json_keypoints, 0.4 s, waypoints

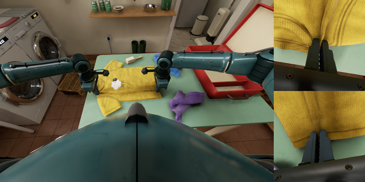R 457 -119 15, 0 1 -100, 100 6 0, 4. L 437 229 14, 1 0 -100, -100 -5 -1, 4. Base. Head 0 54. Camera 101 0 496, 58 0 -81, 0 -100 0
{"right": {"points": [457.3, -120.0, 134.6, 445.1, -120.0, 14.6, 469.2, -118.5, 14.6]}, "left": {"points": [435.8, 228.5, 134.4, 424.8, 228.3, 14.3, 448.4, 229.4, 14.5]}, "base": [0.0, 0.0, 0.000], "head": [0.001, 0.949]}

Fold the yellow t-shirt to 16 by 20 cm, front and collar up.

{"right": {"points": [457.6, -120.8, 134.6, 445.3, -121.0, 14.6, 469.1, -119.5, 14.5]}, "left": {"points": [436.1, 229.6, 135.4, 424.1, 229.3, 15.5, 447.6, 230.4, 15.4]}, "base": [0.1, 0.1, 0.000], "head": [0.004, 0.949]}
